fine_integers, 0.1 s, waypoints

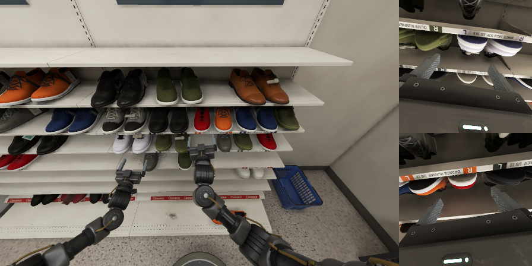R 628 -10 1048, 100 3 3, -2 99 -11, 110. L 586 363 902, 100 1 2, -1 99 12, 110. Base. Head 0 42. Camera 134 0 1530, 74 0 -67, 0 -100 0
62847,-1033,104832,-1100,15395,-685,10993,58637,36315,90228,866,15517,1051,11000,0,0,0,-15,7330

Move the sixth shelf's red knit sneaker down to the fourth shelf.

62899,-1396,104819,-77,15677,-72,10993,58548,35806,89021,-162,15645,303,11000,3,0,0,128,7291
